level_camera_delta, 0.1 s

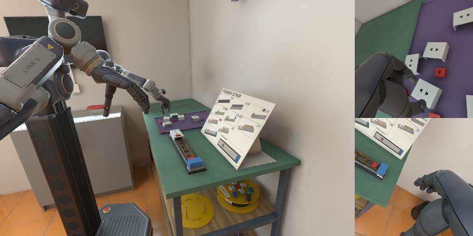R -165 141 504, 0 100 0, 98 0 18, 96, tips 15 -12 123, 21 106 124, 4 106 125, -13 107 122, -28 104 102. L -109 369 1228, 2 100 -2, -64 0 -77, 20, tips 15 -22 124, 16 -71 126, 6 -44 74, -10 -40 66, -22 -39 59. Base. Camera 454, -2 33 95, 100 6 0

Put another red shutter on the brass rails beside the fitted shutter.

R500500500t500500500 L487507546501495501500t500500500i500501500m500500499r500500500l500500500 B500500500
